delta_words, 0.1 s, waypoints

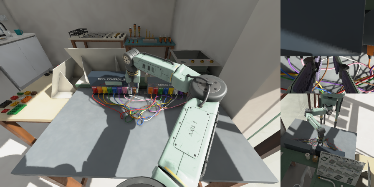R -42 439 576, 0 98 19, 100 0 -3, 27. Base. Camera 516, 0 63 78, 100 0 0

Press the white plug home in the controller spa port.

R left 12 up 12 tipaway 0 open 1 B500500500
